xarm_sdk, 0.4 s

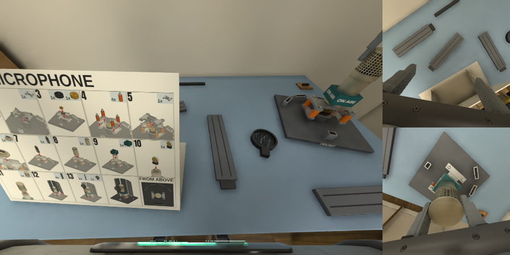R 451 -472 230, 0 0 -100, 78 62 0, 53. L 464 197 361, 18 -18 -97, -71 -70 0, 110. Base. Head 0 50. Camera 117 0 363, 64 0 -77, 0 -100 0
right.set_servo_cartesian([450.6, -472.4, 229.9, -179.8, -0.1, 128.5])
right.set_gripper_position(410)
left.set_servo_cartesian([463.9, 197.0, 360.6, -179.8, -15.0, -45.3])
left.set_gripper_position(850)
base.move(0.0, 0.0, 0.0)
head.move(0.0, 49.9)

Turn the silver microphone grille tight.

right.set_servo_cartesian([450.8, -472.6, 229.8, -179.8, -0.2, 119.9])
right.set_gripper_position(378)
left.set_servo_cartesian([464.0, 196.8, 360.8, -179.8, -15.0, -45.3])
